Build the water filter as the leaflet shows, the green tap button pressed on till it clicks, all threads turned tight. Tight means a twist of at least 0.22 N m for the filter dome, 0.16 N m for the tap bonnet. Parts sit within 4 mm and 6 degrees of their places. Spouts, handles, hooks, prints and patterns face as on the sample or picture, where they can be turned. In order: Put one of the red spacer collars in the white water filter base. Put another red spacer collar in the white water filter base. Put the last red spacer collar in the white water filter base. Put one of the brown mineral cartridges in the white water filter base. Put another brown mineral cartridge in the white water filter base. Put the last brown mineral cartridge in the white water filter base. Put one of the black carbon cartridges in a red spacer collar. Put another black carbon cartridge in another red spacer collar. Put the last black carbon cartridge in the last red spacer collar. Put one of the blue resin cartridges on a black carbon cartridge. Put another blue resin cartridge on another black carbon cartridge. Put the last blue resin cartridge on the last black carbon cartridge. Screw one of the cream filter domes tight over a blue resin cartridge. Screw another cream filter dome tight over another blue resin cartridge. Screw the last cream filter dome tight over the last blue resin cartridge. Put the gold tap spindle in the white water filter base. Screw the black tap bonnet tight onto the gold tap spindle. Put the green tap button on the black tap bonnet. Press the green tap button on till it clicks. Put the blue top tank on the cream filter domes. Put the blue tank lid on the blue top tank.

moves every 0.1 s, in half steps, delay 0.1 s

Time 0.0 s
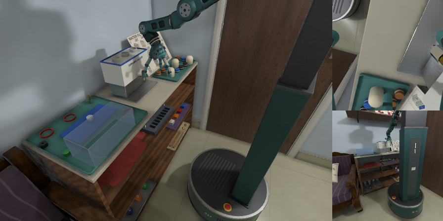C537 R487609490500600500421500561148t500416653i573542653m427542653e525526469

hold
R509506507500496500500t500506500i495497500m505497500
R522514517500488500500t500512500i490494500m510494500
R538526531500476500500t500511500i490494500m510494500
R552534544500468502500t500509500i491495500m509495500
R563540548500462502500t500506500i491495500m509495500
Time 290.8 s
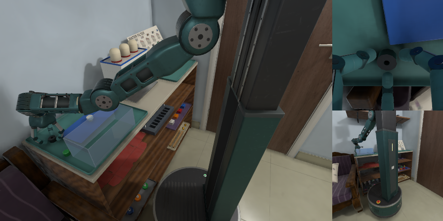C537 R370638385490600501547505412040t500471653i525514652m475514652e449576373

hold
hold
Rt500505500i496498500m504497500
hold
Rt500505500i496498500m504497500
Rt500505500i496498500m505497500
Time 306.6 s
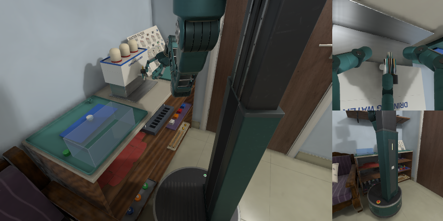C537 R476614494434575495469467411051t500465653i530517652m473516652e515600426

R486500470m494503501
R476502473m493504502
R465502482m491505502
R461502495m490506503
R458500501m490506503
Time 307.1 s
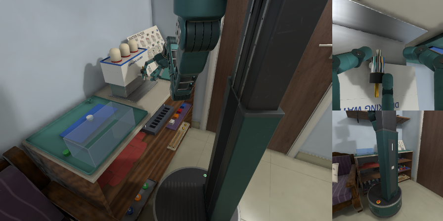C537 R473614488434575495469467411050t500465653i530517652m474515651e514602422

R462500505m490506502
R478502503m495503501
R494500499m503498499
R500498498m505497499
Rm505497499
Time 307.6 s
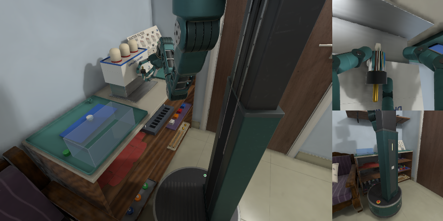C537 R465614488434575495469467411058t500465653i530517652m464521654e510602422

R500500502m503498499
R504500514
R509500525
R508500527
R504500528
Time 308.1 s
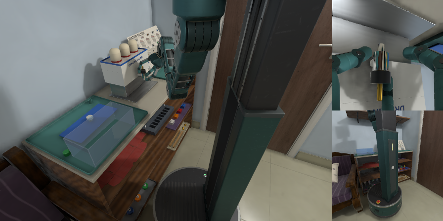C537 R466614491434575495469466411055t500465653i530517652m468518653e511601424

R508498529m504498499
R516498528m505497499
R525500523
R530500514500500502500m506496499
R533500502m507496498
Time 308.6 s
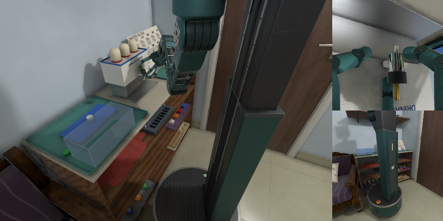C537 R468614497434575495469467411057t500465653i530517652m465520653e511598428

R533500490m508495498
R529500478m509495498
R520500467
R509502463
R501502464m501500500
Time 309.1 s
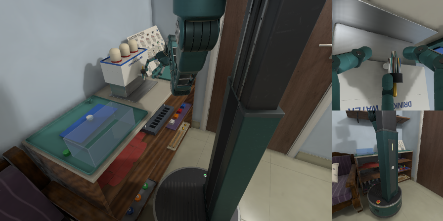C537 R475614496433574496469466411051t500465653i530517652m473516652e515599426

R500500468m497502501
R500502468m495503501
R490500473
R482500482
R483498492
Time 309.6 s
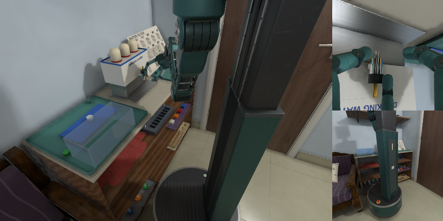C537 R475614487433574495469466411053t500465653i530517652m471517652e515603420

hold
hold
hold
hold
hold
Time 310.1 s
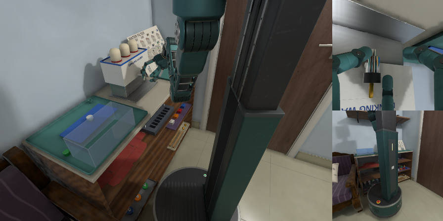C537 R473614486433574495470466411053t500465653i530517652m470517652e514603420

R496498501507490491500t500505500i496498500m504498500
R492494503512480482500
R487490506514474480500t500505500m504498500
R487490506516474480500t500501500i499500500m501500500
R487490506518474482500t500509497i490494496m511494496
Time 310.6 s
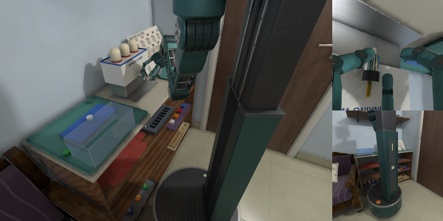C537 R472613487441581493478475406045t500469653i527515652m473516652e512601422

R487490506518474484500t500502500i499499500m502499500
R487490508518474486500t500507498i492495498m509495497
R485490510520474485500t500497501i503502502m497502502
R485492508520476485500
R483492508521476487500
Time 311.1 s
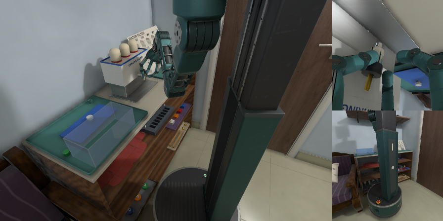C537 R469611489456590495498493400031t500475651i521512651m480511651e507599425

R483490508521474489500t500498501
R481490508523474491500t500499501
R483490508523474493500
R487492508521476493500
R493496505514484496500
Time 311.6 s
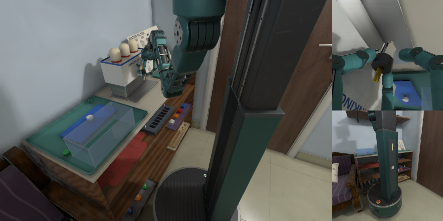C537 R465608491466594504521512403040t500471653i524514652m476514652e505599424

Rt500501499
hold
hold
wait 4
Rt500504500i496498500m504497500
R502498500500500502500
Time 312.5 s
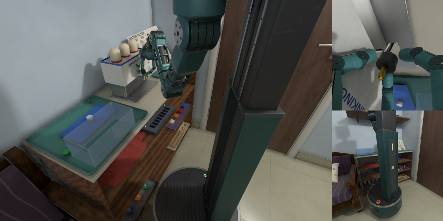C537 R464608492467594507528517406040t500472652i524514652m476514652e504599424

Rt500504500i496498500m504497500
R500500500500502500500t500504500i496498500m505497500
R500500500500514500500t500499500i496498500m501500500
R500500498500528500500t500499500i496498500
R499500496500542500500t500505498i494497497m508495496
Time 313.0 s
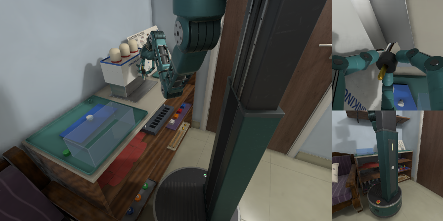C537 R464608492467594508524517405030t500476652i520511653m480512653e504600423

R498500498500552500500t500515494i484491491m519489490
R496500499500558500500t500523489i475485483m529483482
R498500498500556500500t500517492i480489488m524486486
R498500498500544500500t500517492i479488487m525486485
R498500500500530498500t500520490i477487485m527485483
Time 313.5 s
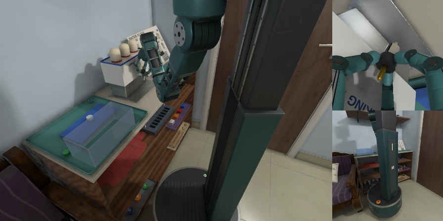C537 R464608492473594522480517403026t500478651i517510651m481511652e499601419

Rt500515494i482490490m522488488
R500498500500504500500t500516493i481489489m523487487
Rt500518491i478488486m526485484
R500500502t500517492i479489488m524486486
Rt500512495i486492493m517491491
Rt500504499i495497498m506497498
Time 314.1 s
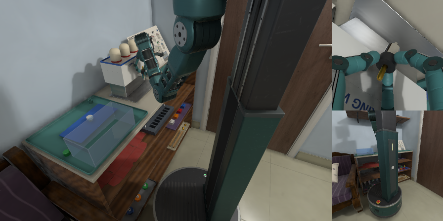C537 R464608492477594526468517407026t500478651i517510651m481511652e497601418

Rt500499500i501500500m499500500
R500500502500498500500t500499500
R500500502500492500500t500498500i501501500m499501500
R500500502500476500500t500498500i501501500m499501500
R502500502500458500500t500498500
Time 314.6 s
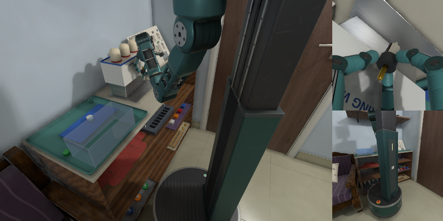C537 R464608492476594525472517406031t500476652i520511652m479512653e497601418

R502500502500448500500t500500499i501500499
R502500502500444500500
R502500504500442500500
R502500504500446500500
R500500502500466502500t500499501i501501501m498501500
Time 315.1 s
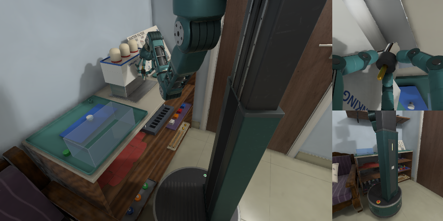C537 R464608492468594511519517403033t500475651i521512651m478513653e503600422

Ri502501501
Rt500498501
Ri502501501
Rt500502501i499499501m504498500
Rt500504500i496498500m505497499
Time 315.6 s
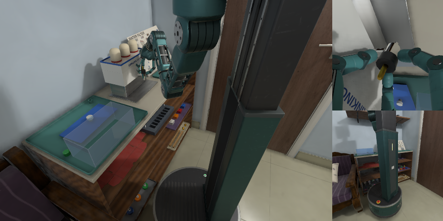C537 R464608492466594507528518406037t500473652i523513652m476514653e505599424

Rt500505500m505497499
Rt500505500i495497500m505497500
Rt500501500i499500500m501499500
Rt500509496i489493494m512493494
Rt500518491i478487487m523487486
R500500500t500524487i472484481m529483480
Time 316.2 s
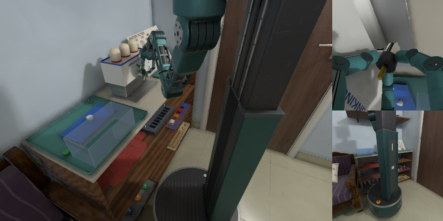C537 R464608492466594507528518406027t500478653i519511652m481511653e505599424

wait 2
R500498500500502500500i474485483m528484482
R500500498500514500500
R500500498500528500500
R499500496500542500500
R499500496500552500500
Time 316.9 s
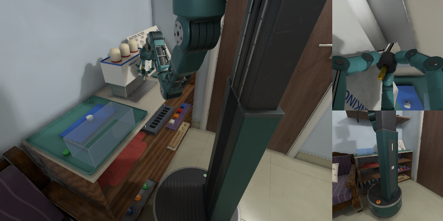C537 R464608492468594512515517403025t500479652i518510651m482511652e504600422

R499500496500558500500
R499498496500556500500
R500500498500544500500
R500500498500528500500
R500498500500514500500
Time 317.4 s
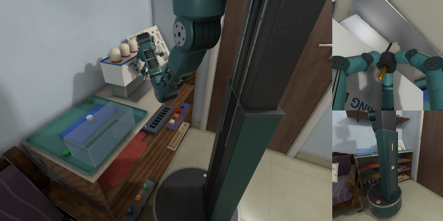C537 R464608492476594525471517406025t500479652i518510651m482511652e498601418

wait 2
R502500500
hold
Rt500511495i486492493m515491492
Rt500501500i499500500m501500500
R502500500500498500500t500499500i501500500m499500500
R500500500500496500500t500499500i501501500m499501500
R500500500500486500500t500498499i501501499m499500499
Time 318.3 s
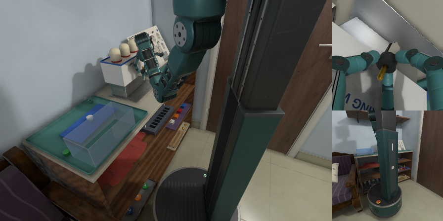C537 R464608492477594526468517407029t500477652i519511652m480512653e497601418

R502500502500468500500t500498499i502501499m499501499
R502500502500452500500t500498500i502501500
R502500502500444500500t500499500m499501500
R502498504500442500500
R502498504500442500500m499501500
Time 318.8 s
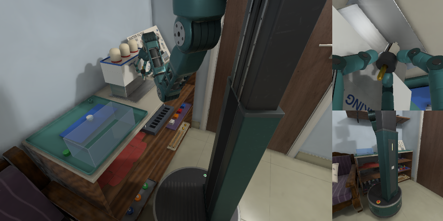C537 R464608492470594517498517402034t500474652i521512651m478513652e501601420

R500498502500456502500
R500500500500478502500
Rt500499501i501501501
hold
R500500500i502501501m499500501
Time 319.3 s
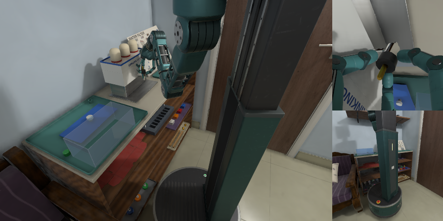C537 R464608492466594507529517406035t500474652i522513652m477513652e505599424

Rt500505500i496498500m503498501
hold
Rt500505500i495497500m505497500
Rt500500499i496497500m505497500
Rt500505498i495497498m506497497
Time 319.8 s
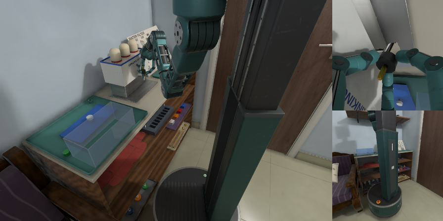C537 R464608492466594507528517406030t500477653i519511653m479512653e505599424

Rt500514494i485491491m517490491
Rt500523489i475485483m526485483
Rt500525487i473484481m529483480
Rt500524488m528483481
Ri474485483
R500498498500508500500
R500498498500520500500t500523488
R500500498500534500500
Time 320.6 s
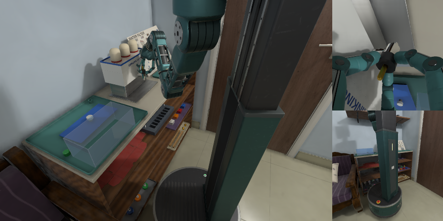C537 R464608492467594508526517405025t500479652i517510651m481511652e505600423

R499500496500548500500
R498498496500556500500
R498498496500558500500
R498498498500552500500
R500498498500538500500
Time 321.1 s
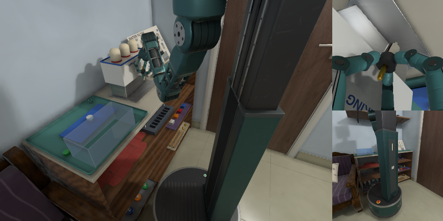C537 R464608492473594521486517403025t500478652i517510651m481511652e499601419

R500498500500524500500
hold
hold
hold
Rt500512495i486492493m515491493
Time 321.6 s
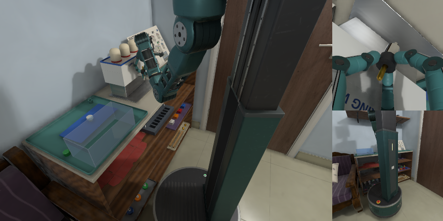C537 R464608492477594525469517407026t500478652i517510651m481511652e497600418

Rt500499500i499500500m501500500
R500498500500500502500i501500500m499500500
R500500502500494502500t500499500i501501500m499501500
R502500502500476500500t500499499i501501499m499501499
R502500502500460500500t500498499i501501499m498501499
R502502502500450500500t500497500i502501500
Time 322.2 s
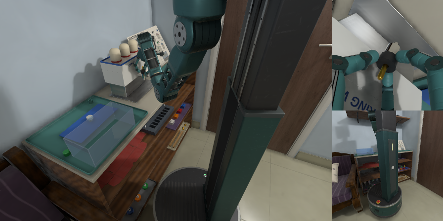C537 R464608492474594523479518404031t500476652i520512652m479512652e498601419

R502502502500444500500t500498500
R502500504500442500500
R502498504500446500500i501501500
R500498502500466502500i502501500
Rt500499501i502501501m499501501
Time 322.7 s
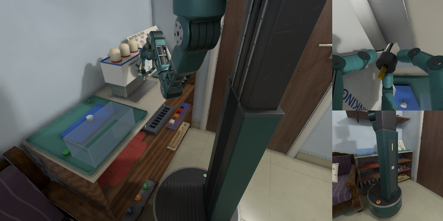C537 R464608492467594508526517405035t500474652i522513652m477513652e504600423

R500500498500498500500
hold
hold
Rt500503500i497498500m503498500
Rt500506500i495497500m505497500
hold
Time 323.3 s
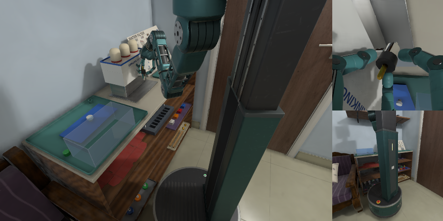C537 R464608492467594507528517406037t500473653i523513653m477514653e505599424

Rt500501500i495497500m505497500
Ri495497499m501500499
Rt500511496i489494495m512493495
Rt500520491i480488488m522487487
Rt500521490i479488486m523486486
Ri479488487
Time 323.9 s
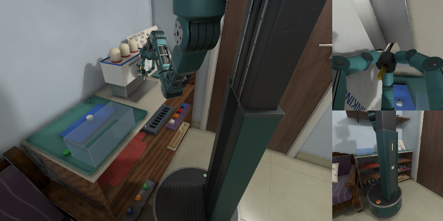C537 R464608492467594507528517406027t500478653i517510652m481511653e505599424

Rt500521489i477487485m525485484
R500498498500502502500t500523488i475485484m528483482
R500498498500514500500t500524487i474485482m529483480
R500498498500528500500
R498498496500542500500i474485483m529482480
R498498496500552500500t500521489i477486485m526484483
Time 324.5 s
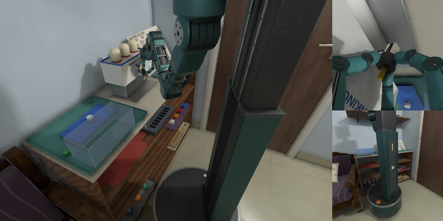C537 R464608492468594512515517403025t500479652i517510651m481511652e504600422

R498500496500558500500t500524488i474485483m528483482
R498502496500556502500t500523488
R496502501500546500500m528483482
R498502502500532500500t500525487i476486485m526484483
R501502504500518500500
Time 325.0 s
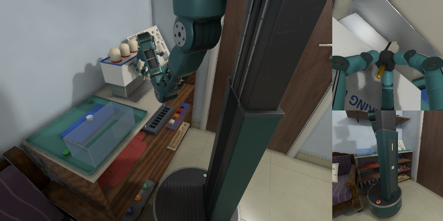C537 R464607491476594524473518405024t500477653i516509651m483510651e498601418

R501502504500510500500m525484484
Rm525484483
Rm525484483
Rt500520491i482489490m519487489
Rt500507497i493496497m507495497
Rt500499500i501500500m500500501
Rt500499500m499500500
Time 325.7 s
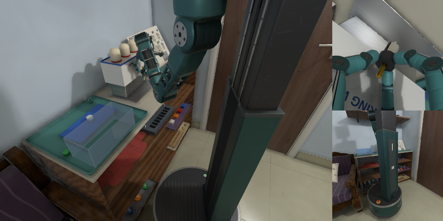C537 R464607491477594526469518407026t500476653i516509651m482511652e497600418

Rt500498500i501501500m499500500
Rt500498500i501501500m499500499
Rt500496499i504502500m497502499
R500502502t500497499i506503501m496502499
Ri507504501m496502500
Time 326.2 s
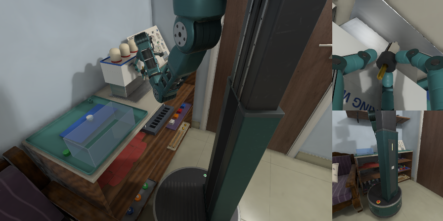C537 R464608492477594526467518407034t500472653i520512651m478513652e496600418

Ri504502501m498501501
R502498500t500501500
R502482498
R502460498
R503440492500498500500
